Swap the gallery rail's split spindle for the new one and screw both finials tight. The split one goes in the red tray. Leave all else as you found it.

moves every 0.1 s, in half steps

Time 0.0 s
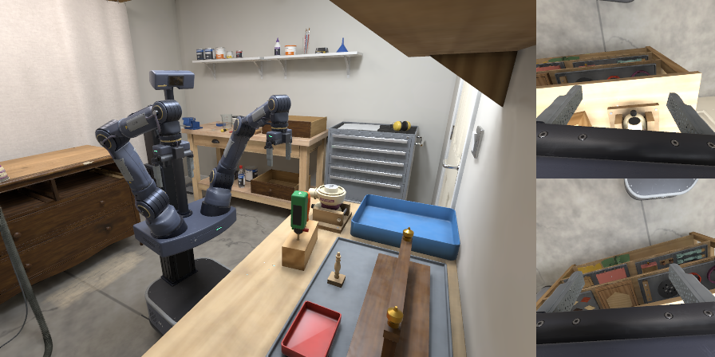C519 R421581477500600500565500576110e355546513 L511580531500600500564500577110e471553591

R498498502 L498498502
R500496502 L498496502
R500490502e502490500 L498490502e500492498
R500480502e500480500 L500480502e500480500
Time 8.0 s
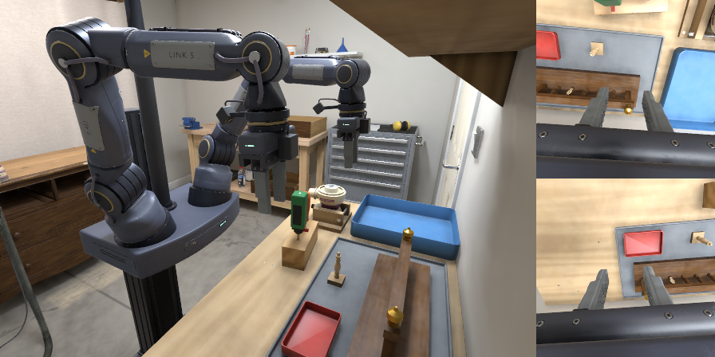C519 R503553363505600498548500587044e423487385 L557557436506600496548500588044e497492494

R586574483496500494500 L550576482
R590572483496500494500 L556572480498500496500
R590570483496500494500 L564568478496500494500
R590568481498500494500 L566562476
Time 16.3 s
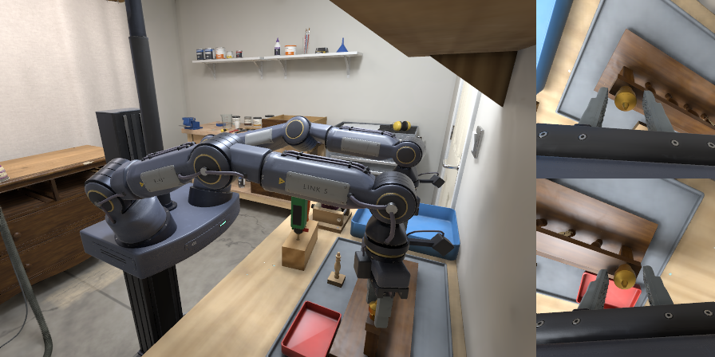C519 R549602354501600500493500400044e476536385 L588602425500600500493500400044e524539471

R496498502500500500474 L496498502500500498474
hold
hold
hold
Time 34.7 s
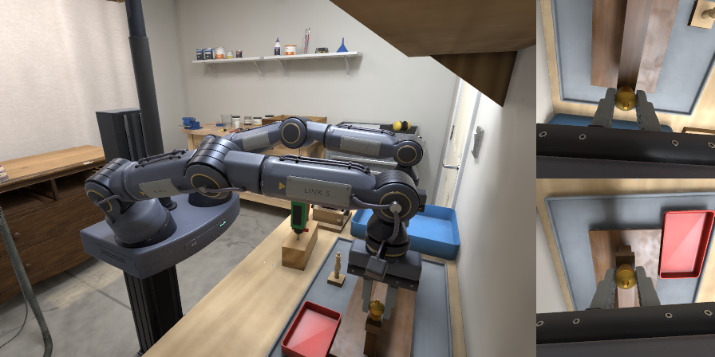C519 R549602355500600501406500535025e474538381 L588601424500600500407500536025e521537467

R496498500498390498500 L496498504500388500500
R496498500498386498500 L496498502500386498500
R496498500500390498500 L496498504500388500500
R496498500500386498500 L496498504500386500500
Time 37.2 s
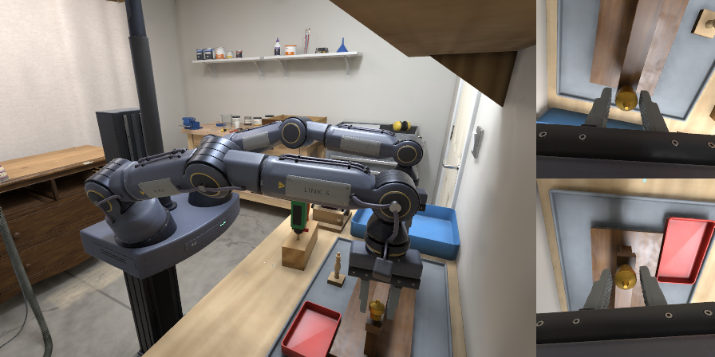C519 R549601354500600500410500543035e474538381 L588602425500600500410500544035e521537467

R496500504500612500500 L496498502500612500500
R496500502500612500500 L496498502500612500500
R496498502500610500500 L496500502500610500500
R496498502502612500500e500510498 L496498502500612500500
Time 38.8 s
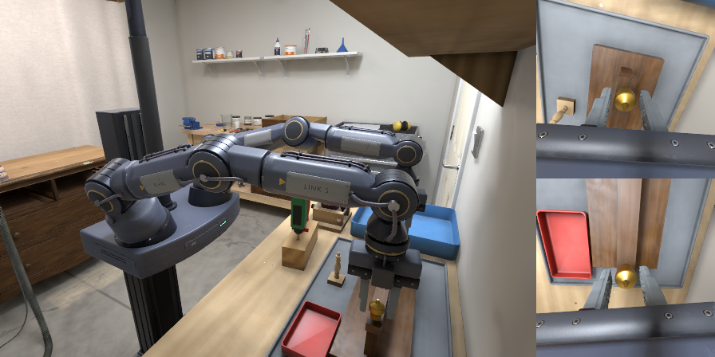C519 R548601355500600500589500453035e475537384 L588602425500600500588501453035e524539470

R496500502500612500500 L496498502500610498500
R496498502500610498500 L496498502500612500500
R496496502500588498500 L496500502500590500500
R498498502500546500500 L496500502500546500500
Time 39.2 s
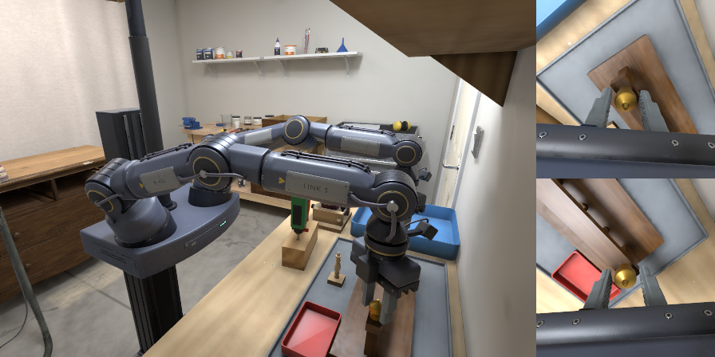C519 R548601354500600500535500406035e475536384 L588602425500600500534500406035e524539471

hold
R496500502
R494496500500500498483 L496498502500500500483
hold
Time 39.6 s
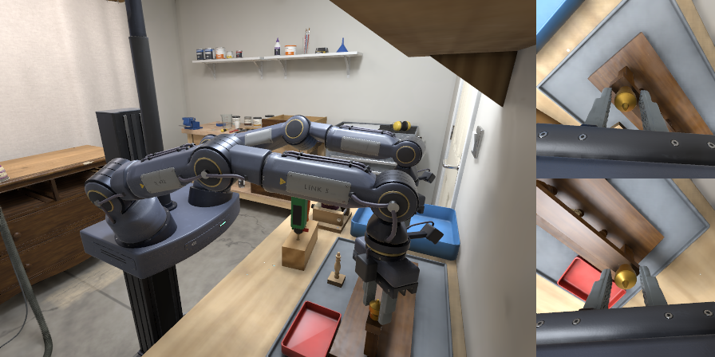C519 R548601354500600500528500404035e476536385 L588602425500600500528500404035e524539471

hold
R498500502
hold
hold
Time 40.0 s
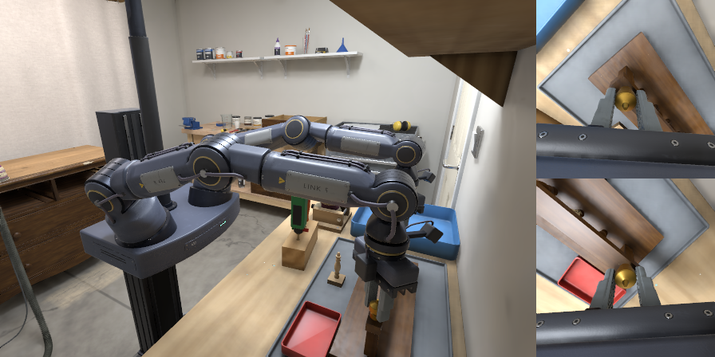C519 R548601355500600500528500404025e475536385 L588602425500600500528500404026e524539471

hold
R496500502500500500491 L496500502500500500491
R496500502500476500500 L496498502500476500500
R496500502500434500500 L496498502500434500500
R496500502500400500500 L496498502500400500500
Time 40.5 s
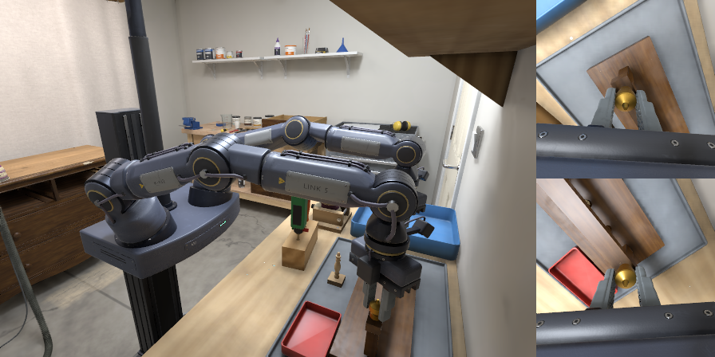C519 R548601355500600500555500417025e475536384 L588602425500600500555500417025e524539470

R496500502500390500500 L496498502500390498500
R496500502500388500500 L498498502500390498500
R496500502498390500500 L498498502500390500500
R496500502498390500500 L498498502498388500500
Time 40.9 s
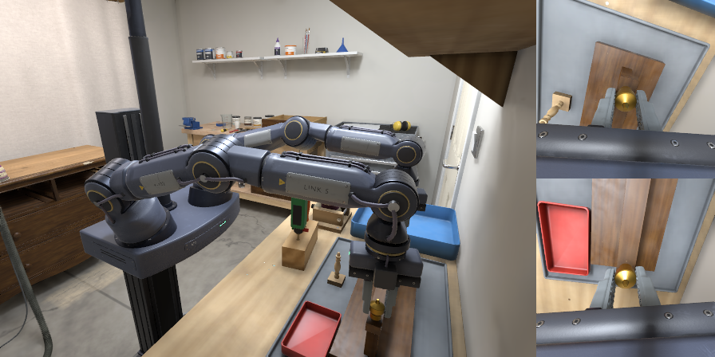C519 R549601354500600500598500481025e475537383 L588602425500600501598500480025e523539470

R496500502500388500500 L498498502498388498500
R496500502500388500500 L498498502500388498500
R496498502500390500500 L498498502500390500500
R496498502500388500500 L498498502500388500500
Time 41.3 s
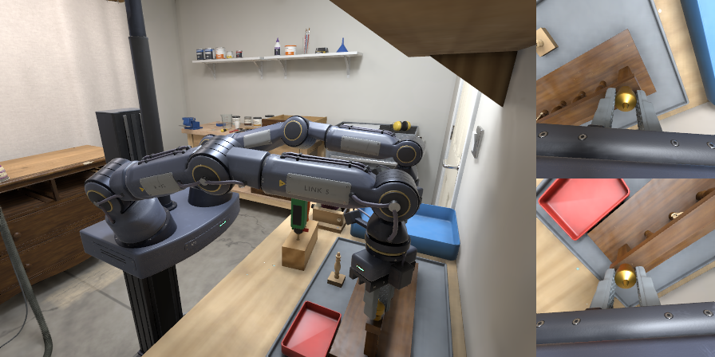C519 R549601354500600500583500556025e475537383 L588602425500600500583500556025e523538469

R496498502500388500500 L498498502500388498500
R496498502500388500500 L498498502500388498500
R494498502500390498500 L498498502500390500500
R494498502500386498500 L498498502500386500500
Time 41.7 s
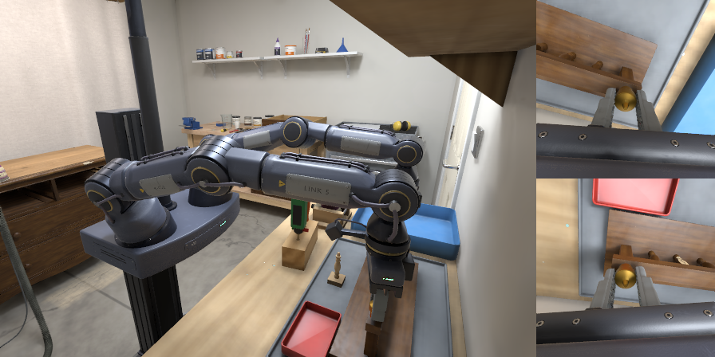C519 R549601355500600500527499596025e475537382 L588601424500600500527500596025e523538468

R494498502498388500500 L498498502500388498500
R496498502498388500500 L498498504500388498500
R496498500498390500500 L498498504500388498500
R496498500498390500500 L498498504500390500500
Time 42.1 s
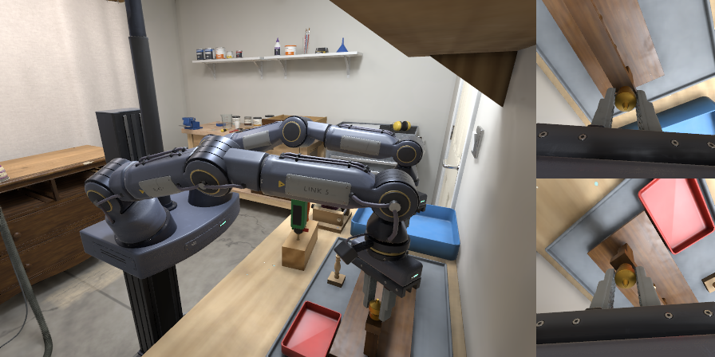C519 R549601355500600501442500581025e474537381 L588601424500600500442500581025e522537468

R496498500498390500500 L498498504500390500500
R496498500498388500500 L498498504500388500500
R496498500498386498500 L498498504502386500500
R496498500498388498500 L496498504502390500500
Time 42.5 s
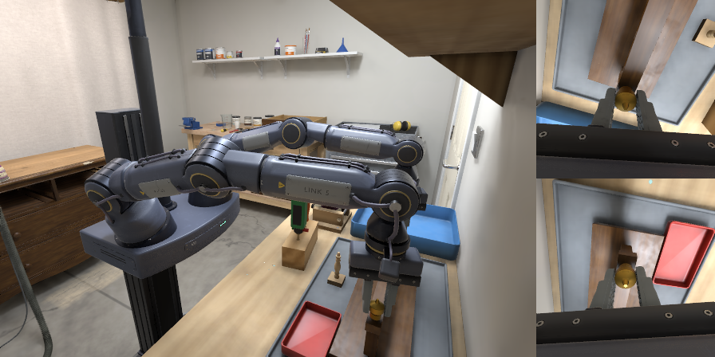C519 R549601355500600501403500525025e474538381 L588601424500600500403500525025e522538467

R496498500498390498500 L496498504500390500500
R496498500498388498500 L496498504500388500500
R496498500498388498500 L496498504502386500500
R498498500500410500500 L496498504502410500500
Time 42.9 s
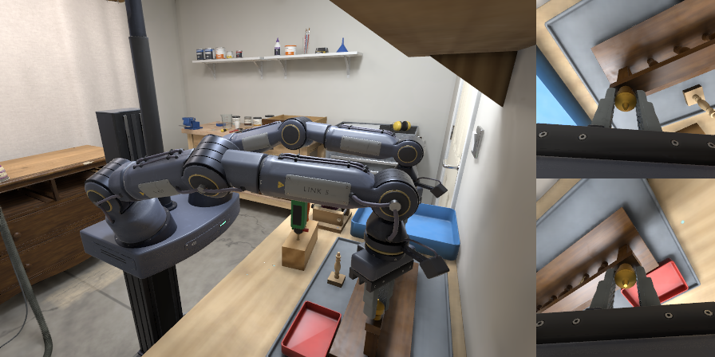C519 R548601355500600500419500442025e473537380 L588601424500600500419500442025e521538466

R498498500500456500500 L496498504500456500500
R498498500500486498500 L496498504500486498500
hold
hold
